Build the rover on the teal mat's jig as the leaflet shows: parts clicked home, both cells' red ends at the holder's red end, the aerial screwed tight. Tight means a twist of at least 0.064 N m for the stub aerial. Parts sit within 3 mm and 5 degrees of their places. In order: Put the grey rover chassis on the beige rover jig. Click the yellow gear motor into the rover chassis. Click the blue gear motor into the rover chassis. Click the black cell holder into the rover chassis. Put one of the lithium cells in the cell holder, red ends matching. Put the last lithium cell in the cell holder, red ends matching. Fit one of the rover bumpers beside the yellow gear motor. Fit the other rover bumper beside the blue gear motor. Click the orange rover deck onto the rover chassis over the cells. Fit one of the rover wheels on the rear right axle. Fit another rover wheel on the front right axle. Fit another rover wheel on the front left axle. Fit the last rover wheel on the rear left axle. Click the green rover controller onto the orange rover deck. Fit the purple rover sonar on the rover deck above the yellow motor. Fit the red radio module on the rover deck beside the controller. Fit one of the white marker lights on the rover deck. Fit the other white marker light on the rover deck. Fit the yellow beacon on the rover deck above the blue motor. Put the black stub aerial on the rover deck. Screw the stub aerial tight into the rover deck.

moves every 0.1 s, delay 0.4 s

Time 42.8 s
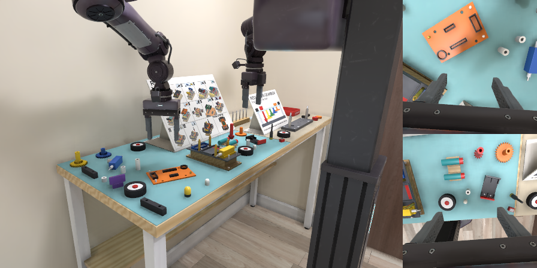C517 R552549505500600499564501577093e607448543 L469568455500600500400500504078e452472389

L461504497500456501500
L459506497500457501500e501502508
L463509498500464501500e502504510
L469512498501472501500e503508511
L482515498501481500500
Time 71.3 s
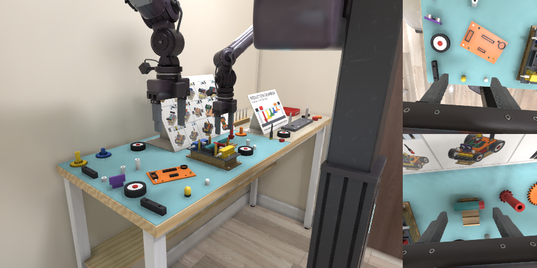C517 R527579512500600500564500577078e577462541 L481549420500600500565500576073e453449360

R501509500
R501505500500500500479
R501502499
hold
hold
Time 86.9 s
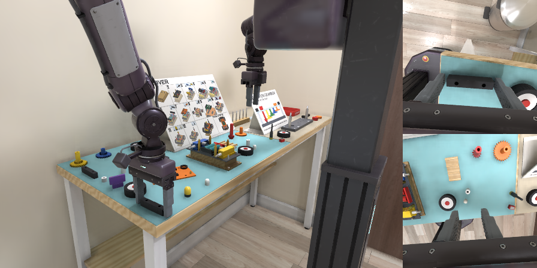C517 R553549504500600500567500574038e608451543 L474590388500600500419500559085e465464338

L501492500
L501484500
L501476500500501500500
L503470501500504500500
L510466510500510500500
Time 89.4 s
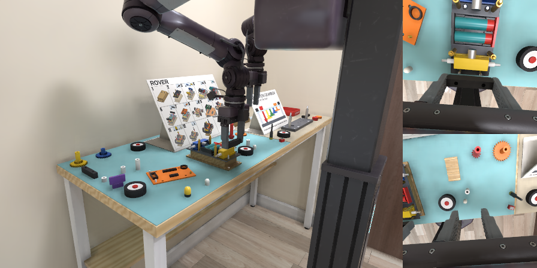C517 R553549505500600500567500574038e608451543 L528574453500600500567500575075e467475425

hold
hold
hold
L500500498
L499500497
hold
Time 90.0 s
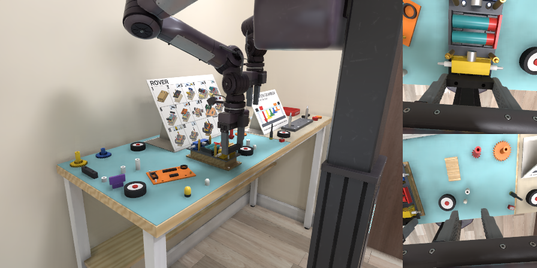C517 R553549505500600500567500574038e608451543 L528577453500600500566500575075e467478424

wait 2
L501500499
L502501500
L502503500
L501504499
L500504499
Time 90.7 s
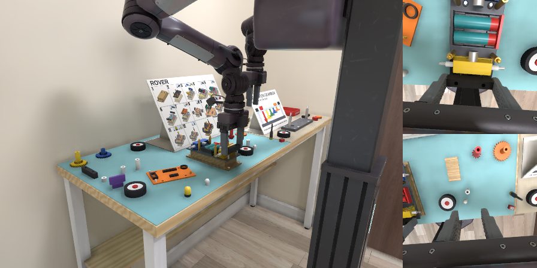C517 R553549505500600500567500574038e608451543 L528577452500600500566500575075e467477423

L499504499
L500505498
L500505498
L500504499
L500504499
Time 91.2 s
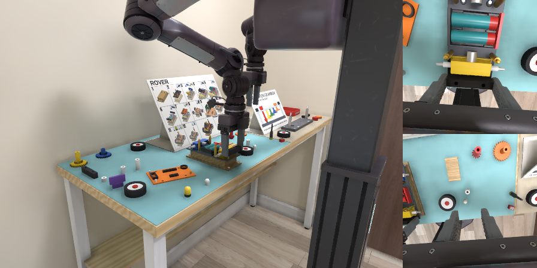C517 R553549505500600500567500574038e608451543 L529579453500600500566500575075e468479424

L500503499500500501500
hold
L500500499500500500500
hold
hold
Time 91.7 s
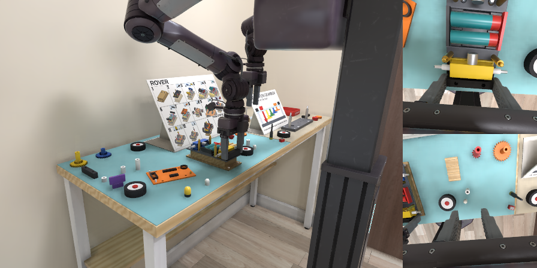C517 R553549505500600500567500574038e608451543 L528581453500600500566500575075e468480423

hold
hold
hold
L500500499500500500514
L500500499500500500510
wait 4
L501495498
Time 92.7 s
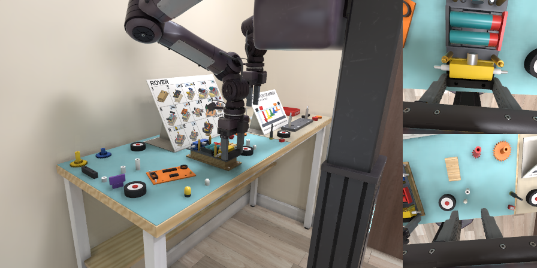C517 R553549505500600500567500574038e608451543 L528581453500600500567500575075e468480423

L501487498
L500479499
L500473499
L492471498500497501500
L477476495501493501500
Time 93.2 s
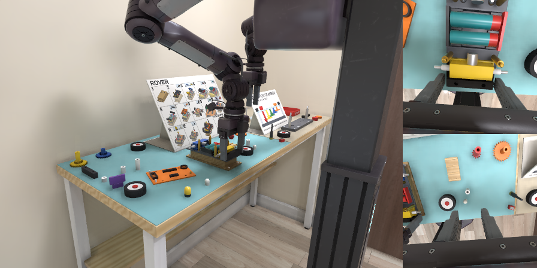C517 R553549505500600500567500574038e608451543 L529580453500600500567500575085e468479424

L461484493501488501505
L447493491502483502500
L439500490502479503500
L436502490501476504500
L436502490501473505500e488489461
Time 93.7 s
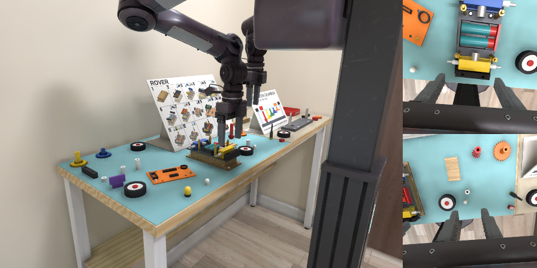C517 R553549505500600500567500574038e608451543 L524568452499600501563500578085e463472421

L437502490501471505500e491489465
L436502490501470505500
L436502489500470505500
L436502489500470505500
L436502488499470506500
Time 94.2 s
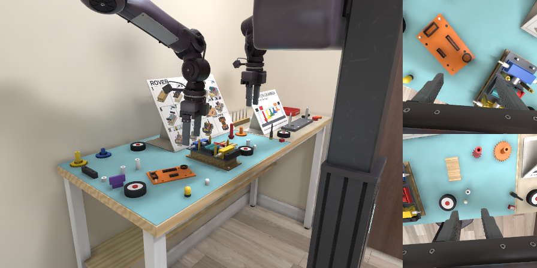C517 R553549505500600500567500574038e608451543 L491567448492600502526500597090e452466397

L437501488498471505500
L438501489498473504500
L440502489498475504500e500499509
L445504490498479504500
L451506492498483503500
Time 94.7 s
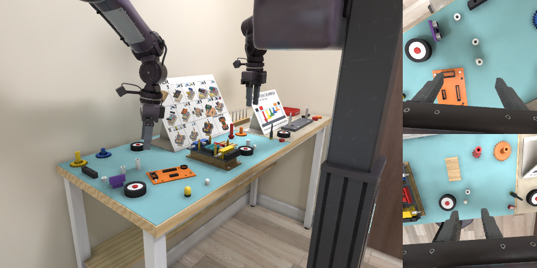C517 R553549505500600500567500574038e608451543 L455568442484599495468500595090e450463384

L462511492499487502500
L474514494499492502500
L486515497499495501500
L495512499500497501500
L499505499
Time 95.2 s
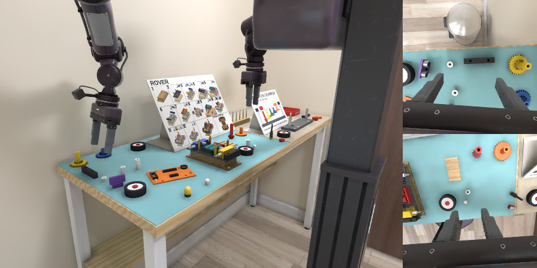C517 R553549505500600500567500574038e608451543 L424571437483597483431500572090e451464388

hold
hold
hold
hold
hold
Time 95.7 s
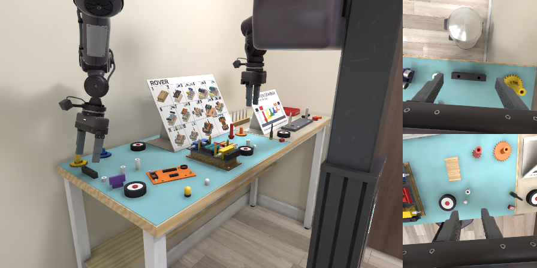C517 R553549505500600500567500574038e608451543 L416577436483597480424500565090e452469393

L502499500
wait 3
L501508499500500500495
L502516499
L502518498
L501516498500499500505
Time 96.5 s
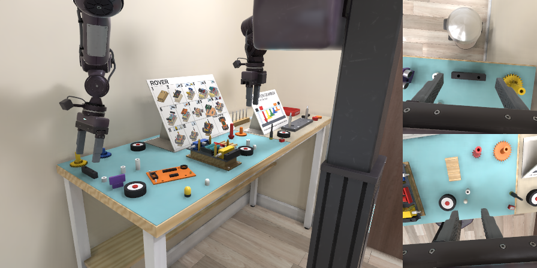C517 R553549505500600500567500574038e608451543 L416577436483597480424500565090e452469393

L501515499
L502515500
L501511499
L501506499500500500479
hold
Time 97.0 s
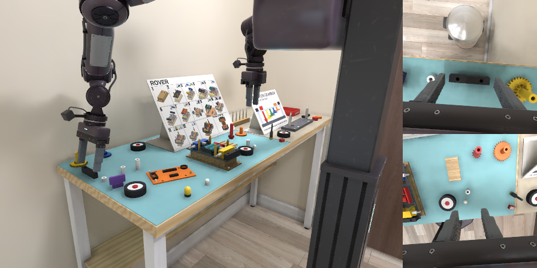C517 R553549505500600500567500574038e608451543 L416585435483597480424500564085e454473395

hold
hold
hold
hold
L501498499
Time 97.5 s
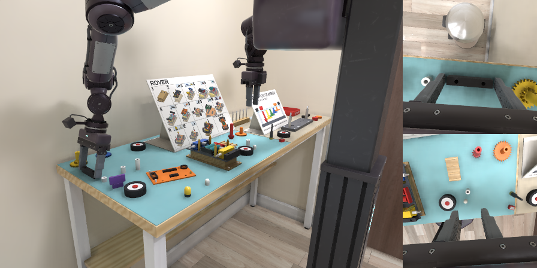C517 R553549505500600500567500574038e608451543 L416590435483597480423500564084e455477398

L501491499
L501482499500501500500
L502473500500502500500
L505467502500505500500
L516464507500510500500e493477490
L529466515500516500500e495478493
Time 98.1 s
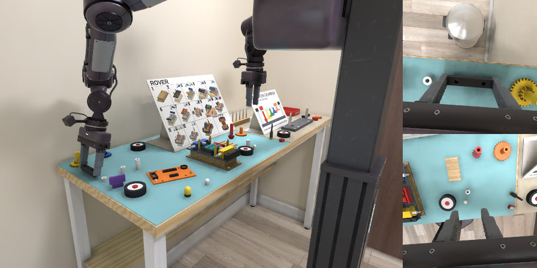C517 R553549505500600500567500574038e608451543 L416587436483597480424500564075e455476397

L541474522500523500500e497483499
L550483527500527500500
L555491529499531500500
L556494531499533500500
L556497530500534499500
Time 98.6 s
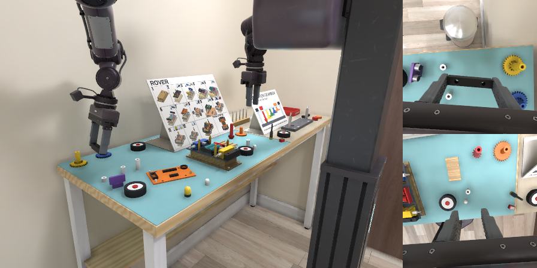C517 R553549504500600500567500574038e608451543 L425570441479597484438499579075e451465390

L556497530500535499500e505497526
L556497530500535500500
L556496531501533500500
L557497530501531499500
L557497529500529499500
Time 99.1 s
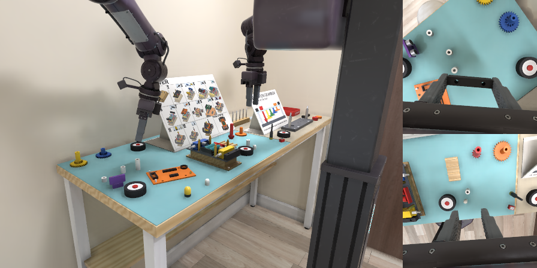C517 R553549505500600500567500574038e608451543 L455566457474597498495501600075e452462397

L552500526500524500500
L546505523500519500500e518505533
L531514515500513500500e515509523
L516522507501507500500e511514512
L506523502e506513505
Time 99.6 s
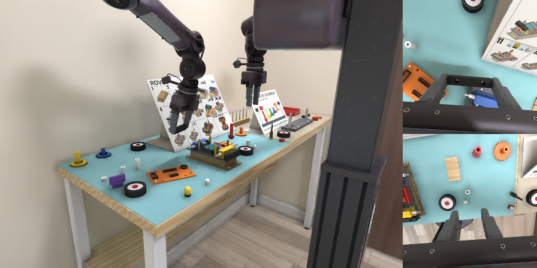C517 R553549505500600500567500574038e608451543 L486565474478597513553500585075e457462414

L501518499
L500509498
L500503498500500500500
hold
L501499499
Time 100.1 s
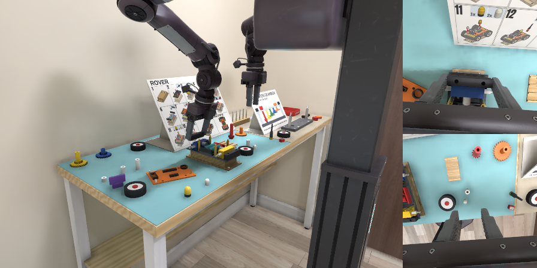C517 R553549505500600500567500574038e608451543 L498574480480597517566500575075e465467425

hold
L501501498
L501503497
L500504497500499499500
L500503498
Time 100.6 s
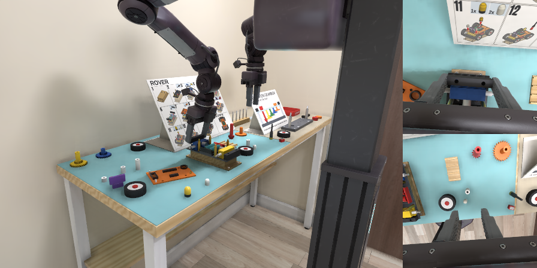C517 R553549505500600500567500574038e608451543 L498576480480597517566500575075e465469425

L500499499500500500500
hold
hold
hold
hold
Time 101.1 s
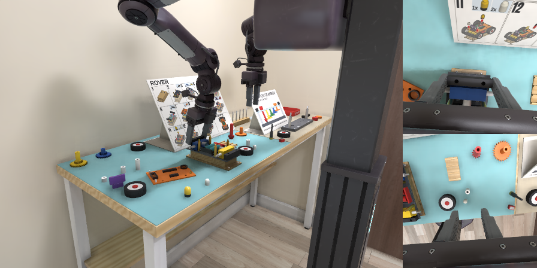C517 R553549505500600500567500574038e608451543 L498577480481597517566500576075e465470425

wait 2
L499499499
L497498501500500499500
L497500501
L499503499
L500504498
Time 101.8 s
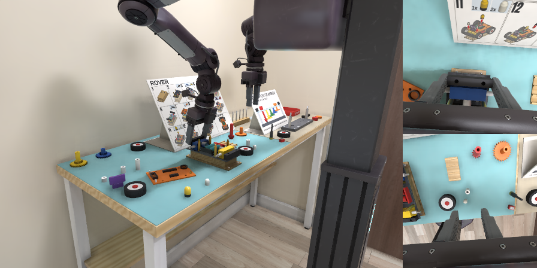C517 R553549505500600500567500574038e608451543 L498577480481597517566500575075e465470425

L500499499
hold
hold
L500500498
hold
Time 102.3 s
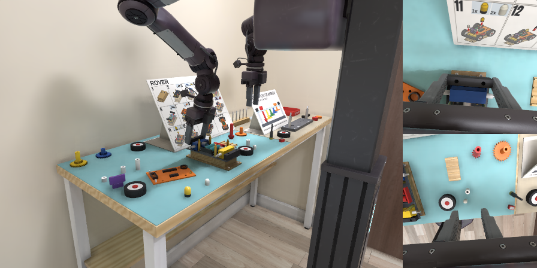C517 R553549505500600500567500574038e608451543 L497577481481597517566500575075e465470425

hold
L501500498
L501501498
hold
L500502499
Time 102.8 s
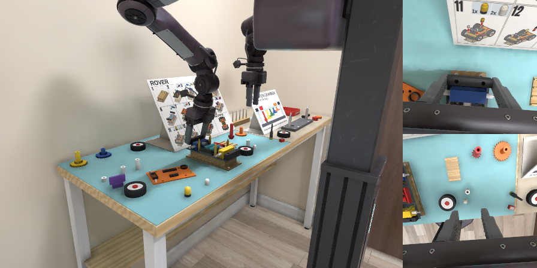C517 R553549505500600500567500574038e608451543 L497577481482597517566499575075e465470424

hold
L501502499500500500500
hold
L500503498
L501502498
hold
L500502497
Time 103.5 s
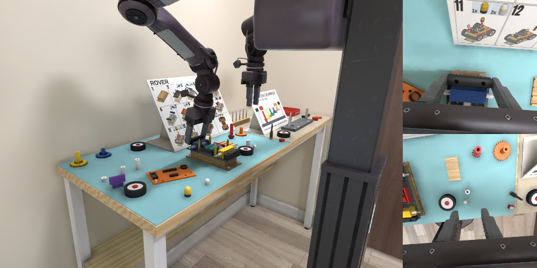C517 R553549505500600500567500574038e608451543 L497577480481597516566500575075e465470425

L499502497
L499502498
L499502499
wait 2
L500503500
hold
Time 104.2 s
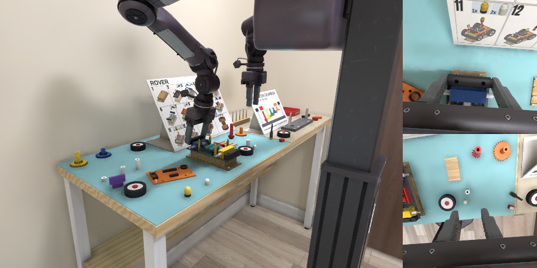C517 R553549505500600500567500574038e608451543 L497577480481597516566500575075e465470425

L501502500
L502502499
L502502498
L502502497
L502502496
L502502495
hold
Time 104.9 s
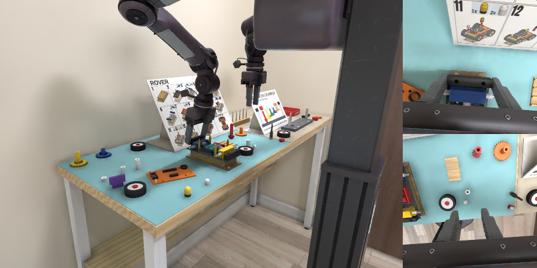C517 R553549505500600500567500574038e608451543 L497577481481597516566500575075e465470425

L499502497
hold
L499501499
L500502499
L500503499
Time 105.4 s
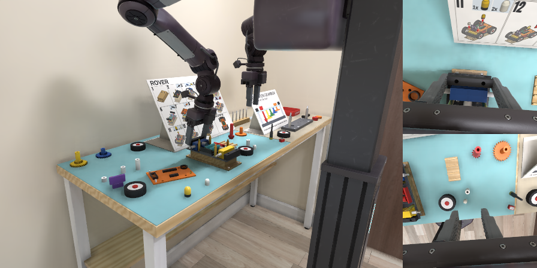C517 R553549505500600500567500574038e608451543 L497578480481597516566500575075e465470424

L500504499
L500503499
L500503499
L500503499
L500503499
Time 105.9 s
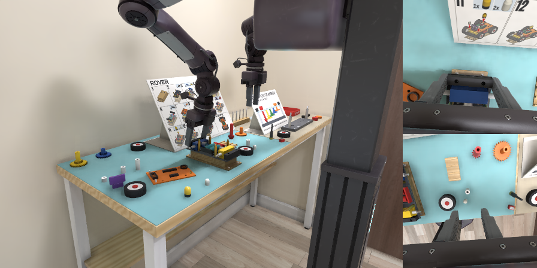C517 R553549505500600500567500574038e608451543 L497579480481597516566500575075e465471424

L500504499
L500505498500500499500
hold
L500504498
L500504498500500500500
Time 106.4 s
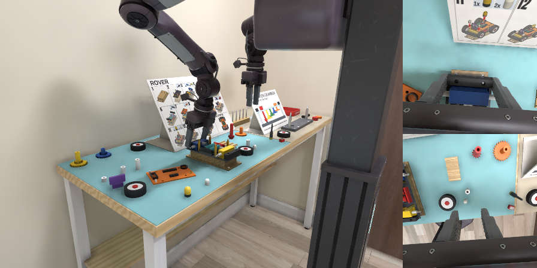C517 R553549505500600500567500574038e608451543 L497581480481597517566500575075e466472425

L500503498
L500503498499500501500
L500499499500500500500
hold
hold
hold
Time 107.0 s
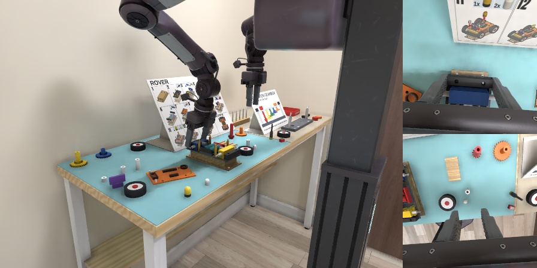C517 R553549505500600500567500574038e608451543 L497581480480597517566500575075e466472425

hold
L500500499500500500514
L500500499500500500510
hold
hold
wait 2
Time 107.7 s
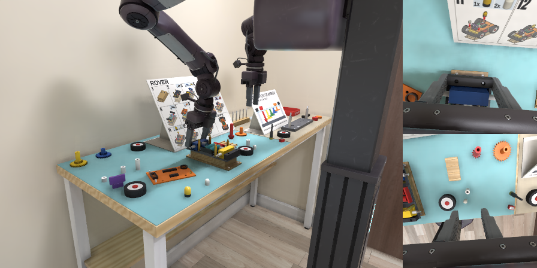C517 R553549505500600500567500574038e608451543 L497581480481597517566500576075e466472425

L501497498
L501489498
L500481499
L500474499500501500500
L498472494500507499500
L495478481498521498500
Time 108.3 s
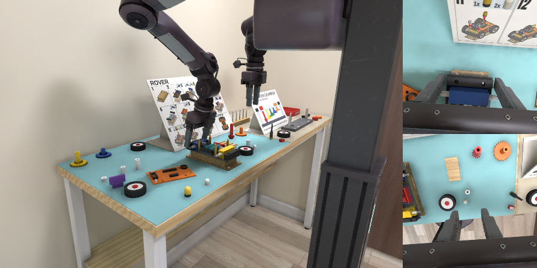C517 R553549505500600500567500574038e608451543 L497580480481597517566500575085e466472425

L492487470496534498513
L492495466495540498500
L492500467495542498500e486479472
L493502469494543498500e491482478
Re499500501 L493502471494543499500e492494477
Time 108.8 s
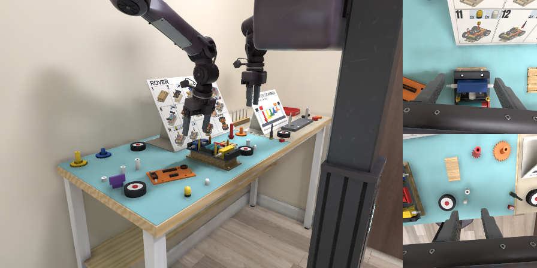C517 R553549505500600500567500574038e608451543 L496568477484597518576500565085e460463419

L493503471494544500500e493505474
L491504470495544502500e494505477
L490507469495543503500e497506483
L490509468495542503500e497510481
L491513470496539503500e498514481
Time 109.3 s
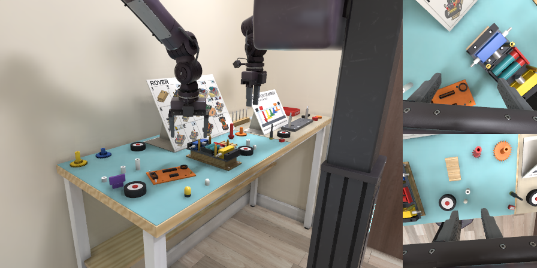C517 R553549505500600500567500574038e608451543 L492568459501599513600501491098e453454404

L492516475497533503500e499515485
L494517484498522503500e501515493
L498514492499512502500e502514498
L500507497500505501500e501508498
L500502499
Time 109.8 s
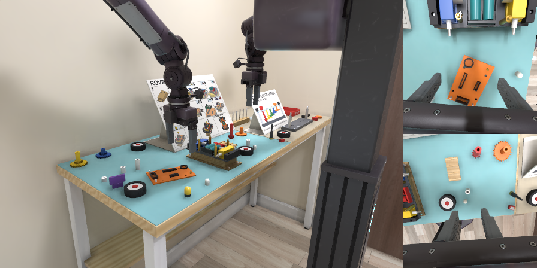C517 R553549505500600500567500574038e608451543 L487572443503600503563500422098e451459392

L500499500500500500500
hold
hold
L501508500500500500495
L501516500
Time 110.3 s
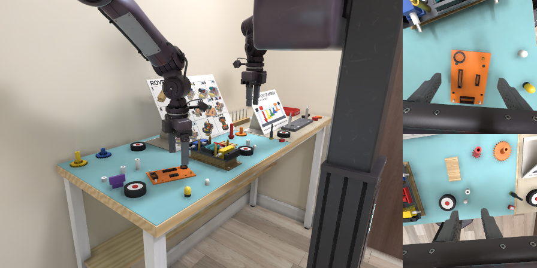C517 R553549505500600500567500574038e608451543 L485578439500600500543500410098e451464389

L500518499
L500517499500500500505
L501517498
L501515499
L500511499
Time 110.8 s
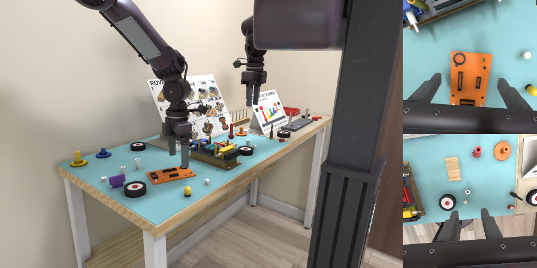C517 R553549505500600500567500574038e608451543 L485582439500600500543500410098e451466391

L500506499501500500479
L500503499
hold
L501499499
hold
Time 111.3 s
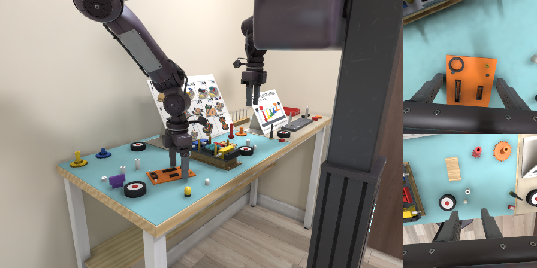C517 R553549505500600500567500574038e608451543 L485590439500600500543500410093e453471393

hold
L500498499
L500492499
L501484500500499501500
L501476500500496501500
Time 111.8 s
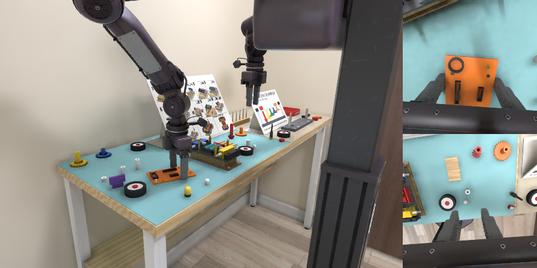C517 R553549505500600500567500574038e608451543 L485591439500600500543500410083e453471393

L502470501500490500500
L506467506500478499500
L510466513500466500500
L513472518499459500500
L516479522500456500500
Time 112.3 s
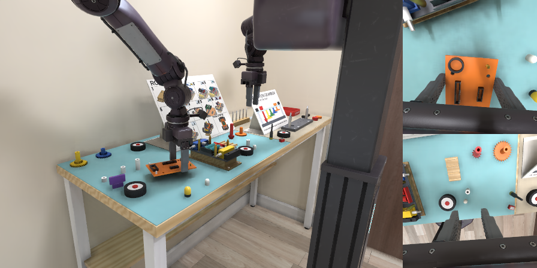C517 R553549505500600500567500574038e608451543 L485583439499600501547501412083e452468391

L518486523500456500500e505506524
L518490523500456500500e506506526
L518492523500456500500
L519493524500457500500e509505528
L519494526500457500500e511500533
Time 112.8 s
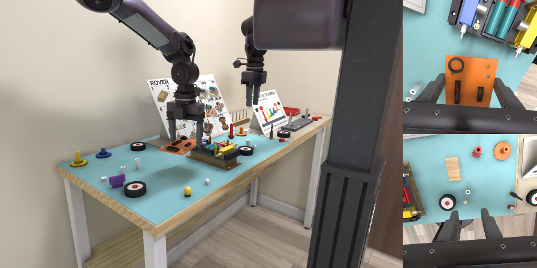C517 R553549505500600500567500574038e608451543 L491568449500600501593500463083e452466393

L520496527500457500500e513495536
L520501526501462500500e515501532
L517505523501470500500e514507524
L511510513500481500500e511512514
L504512504500491500500e506510505
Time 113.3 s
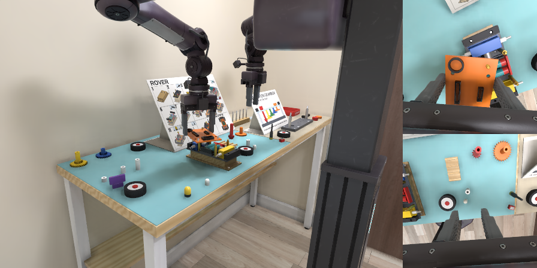C517 R553549505500600500567500574038e608451543 L502565463500600500590500543083e456469409

L501508499
hold
hold
hold
hold
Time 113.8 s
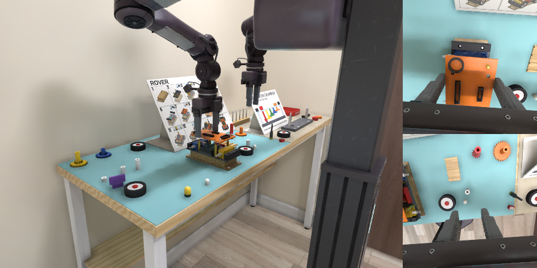C517 R553549505500600500567500574038e608451543 L508569471500600500566500575083e463472420

L499499499500499500500
L500501498
L501503497
L502504496
L501504497
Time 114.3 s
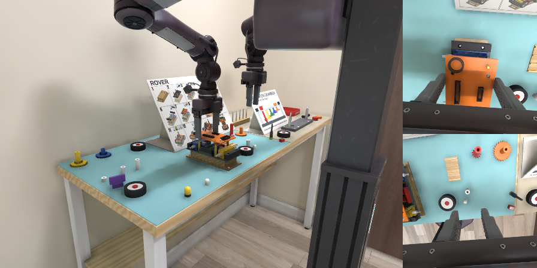C517 R553549505500600500567500574038e608451543 L508569471500600500566500575083e463473420

L501504498
L500504499
L500505499
L500505499
L500504499
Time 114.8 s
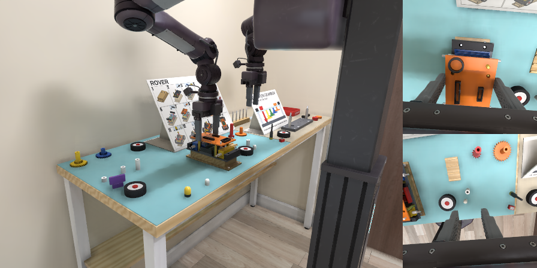C517 R553549505500600500567500574038e608451543 L508572470500600500565500576083e463474420

hold
L500499499
hold
hold
hold
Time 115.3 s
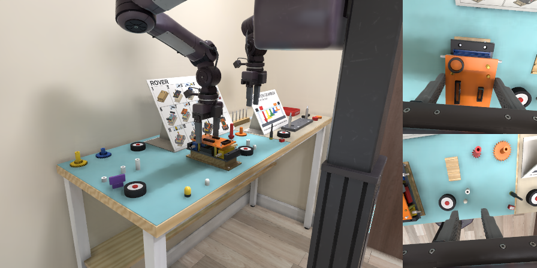C517 R553549505500600500567500574038e608451543 L508573470500600500566500576083e464475420

hold
hold
L500500499500500500514
L499500499500501500510
hold
L499500499500500500500
